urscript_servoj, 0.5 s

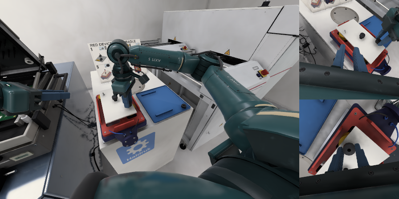R joints 93 31 -79 101 -85 101 -162, 440 -102 133, 0 0 -100, -79 61 0, 28. L joints 97 62 -82 125 -95 45 20, 468 102 227, 53 -65 -55, -77 -64 1, 20. Torso joints 381. Base. Head -27 40. Camera 105 -38 428, 68 -34 -65, -45 -89 0
servoj([1.6147, 0.5460, -1.3870, 1.7694, -1.4869, 1.7649, -2.8192]) # right
rq_move(190) # right
servoj([1.6937, 1.0805, -1.4334, 2.1820, -1.6630, 0.7826, 0.3473]) # left
rq_move(209) # left
set_torso([0.381])
set_base([0.000, 0.000, 0.0000])
set_head([-0.4670, 0.7042])

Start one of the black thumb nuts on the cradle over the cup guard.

servoj([1.6219, 0.5460, -1.4108, 1.7704, -1.4848, 1.7518, -2.5183]) # right
rq_move(255) # right
servoj([1.6910, 1.0807, -1.4352, 2.1834, -1.6675, 0.7803, 0.3490]) # left
set_torso([0.382])
set_base([0.000, 0.000, -0.0001])
